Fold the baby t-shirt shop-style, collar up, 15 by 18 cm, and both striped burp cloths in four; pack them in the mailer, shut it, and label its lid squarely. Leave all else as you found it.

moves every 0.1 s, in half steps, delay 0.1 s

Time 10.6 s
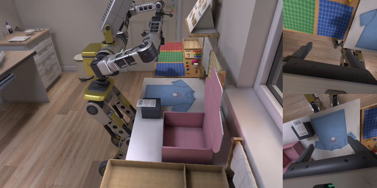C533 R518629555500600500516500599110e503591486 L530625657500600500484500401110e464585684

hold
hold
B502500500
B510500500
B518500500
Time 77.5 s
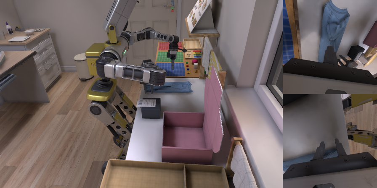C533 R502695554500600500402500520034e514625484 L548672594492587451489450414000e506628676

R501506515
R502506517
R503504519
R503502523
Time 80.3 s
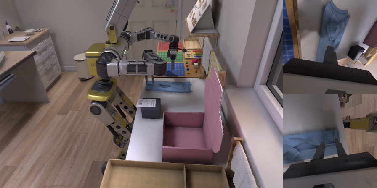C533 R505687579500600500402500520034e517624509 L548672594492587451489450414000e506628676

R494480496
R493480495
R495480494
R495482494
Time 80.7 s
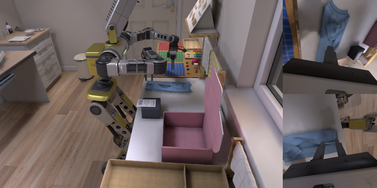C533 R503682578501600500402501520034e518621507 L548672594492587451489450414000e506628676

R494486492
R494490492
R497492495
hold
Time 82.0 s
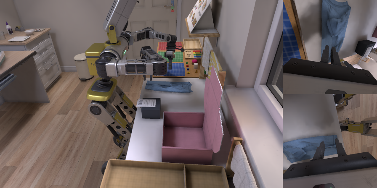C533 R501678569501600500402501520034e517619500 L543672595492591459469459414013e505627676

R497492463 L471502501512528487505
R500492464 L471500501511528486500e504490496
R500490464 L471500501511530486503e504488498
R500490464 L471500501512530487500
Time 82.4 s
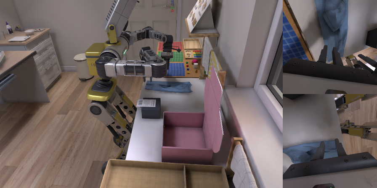C533 R501676561500600500402500520034e516617492 L536672595494595469447471420021e506626676

R503490465 L470502502513528489504
R503490465 L468504498513530494500
R503490465499500503503 L467506496513530496503
R504490464 L468508494513530494500
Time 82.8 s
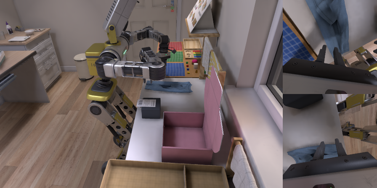C533 R501674554500600500402500520034e514616483 L529673595495598479428482433028e507625675

R507490465500500500500 L467508492513530494503
R507490465 L466510490513530496500
R507490465 L468514489513532496503
R507488465 L468516489512532496500
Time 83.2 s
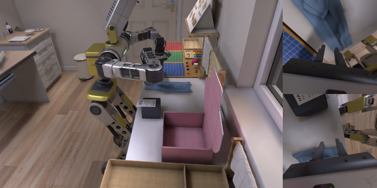C533 R503672546500600500402500520037e510615475 L522675594496599490414492450034e512626671

R507488465500500500503 L468514489511530495503
R508488462 L465516488513530494500
R505488462 L467516488513530496500
R505486462498500496500 L470516488513530498500
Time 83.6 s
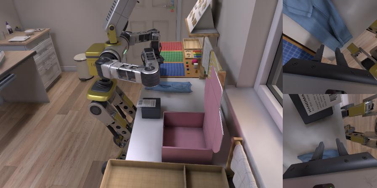C533 R504669538500600500402500520040e505614466 L515679591499600500404499472037e518627664

R507486461498500492500 L470518490511532499500
R506484459498500487500 L469522491509532500500
R505484457496500484500 L470524490509532500500
R505484462496500484500 L473522491507530501500
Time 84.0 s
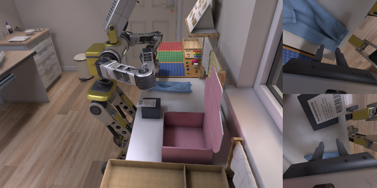C533 R506665529507600499402507520040e498613458 L508683589501600509400501496037e523630656

R505486466498500487500 L479520493507524501500
R504490473497500490500 L484516495505518502500
R502492481 L488512495504512503500
R500496491498500496500
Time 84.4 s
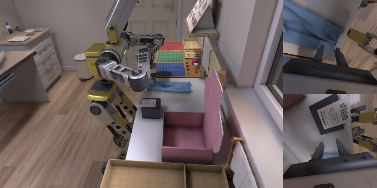C533 R506663521516599497403516519040e491611451 L503687587502599513401500514037e527634648

L499502498500502500500
hold
L500500500
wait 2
L500504500
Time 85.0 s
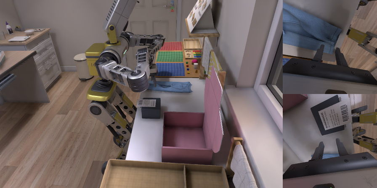C533 R506662521517598497403518519040e491611451 L503688587502599513401500515037e527634648

L500506500
L501510502497500499500
L501514502496500500500
L501516502496502500500e493502513
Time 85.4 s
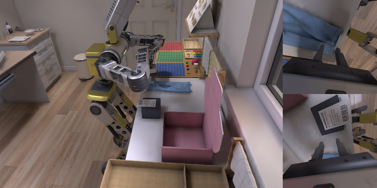C533 R506662521517598497403517519040e491611451 L503689587502599513401500515037e526635648

L502518499496502500500e495500512
L502518499494500501500
L501520502495500503500
L501518502496500502500
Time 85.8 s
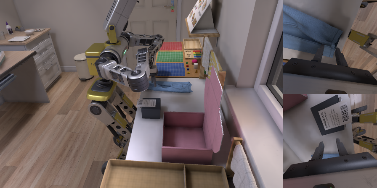C533 R506662521517598497403518519040e491611451 L503693587501600508401500515037e524636652

L500514500496500500500
L500510500
L500508500497502499500
hold
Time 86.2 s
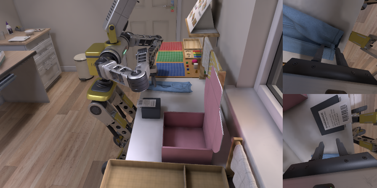C533 R506662521517598497403517519040e491611451 L504696587501600506401500516037e523637654

hold
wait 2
L500502500
L500506500
L500508500
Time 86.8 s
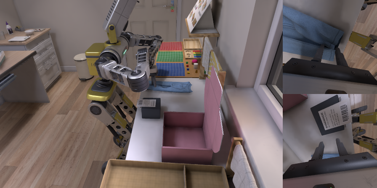C533 R506662521517598497403517519040e491611451 L504697587501600505401501516037e523637654

L500508500
L500508500
L500508500
L500508500
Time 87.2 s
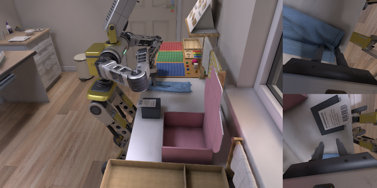C533 R506662521517598497403517519040e491611451 L504699587501600505401501516037e522638654

L501508502
L501508502
hold
L500506500
L501506502501498502494
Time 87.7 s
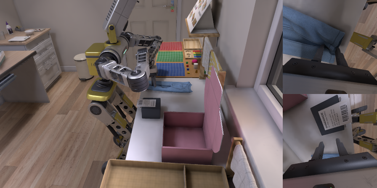C533 R506662521517598497403518519040e491611451 L504699587502600505401501517037e522638654

L503506501
L504506500500500500493
L504506500
L506506499500500500496
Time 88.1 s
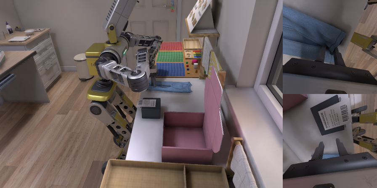C533 R506662521517598497403517519040e491611451 L504699587501600505401500516026e522638654

L509506500
L507506501500500500494
L507506501
L506506499500500500492
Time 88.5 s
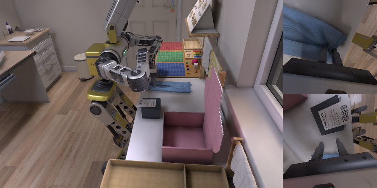C533 R506662521517598497403518519040e491611451 L505699587501600505401501516016e522638654

L513506498500500500492
L515506499
hold
L506506499
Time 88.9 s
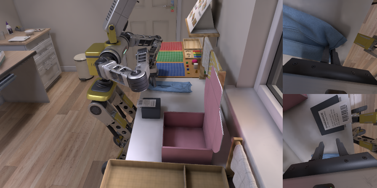C533 R506662521517598497403518519040e491611451 L507699587501600505401500517008e522638654

L504506500
hold
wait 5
L500500500
L503498501
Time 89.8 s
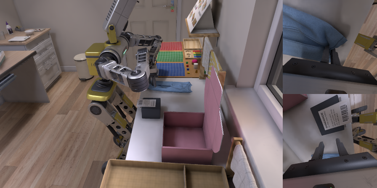C533 R506662521517598497403518519040e491611451 L507699587501600505401500517007e522638654

L504496500
L504486500
L504476498500500500495
L505470497
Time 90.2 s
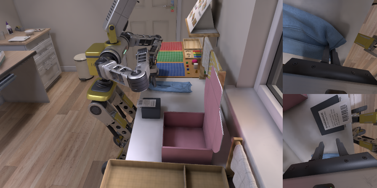C533 R506662521517598497403517519040e491611451 L508696587501600505401500516005e523636654

L508468498
L510470497
L512470496
L516470496
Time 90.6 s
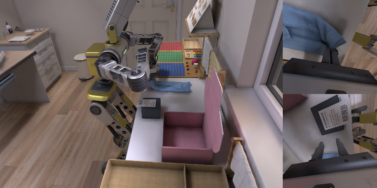C533 R506662521517598497403518519040e491611451 L510690586501600505401500517005e523633654

L520470495
L522472496498498501500
L524476495
L526478494
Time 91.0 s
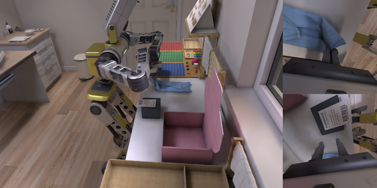C533 R506662521517598497403517519040e491611451 L514683585501600504401500516005e524629654

L525480492501500502500
L526482494500500504500
L528484493500500504500
L528484493500500504500
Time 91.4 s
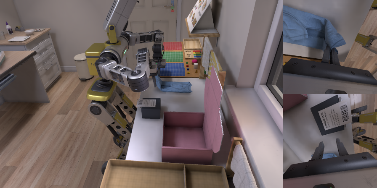C533 R506662521517598497403517519040e491611451 L521679583498600504401498516005e525626653

L528484493500500504500
L530486494500500504500
L532488493500500504500
L531490491501500506500
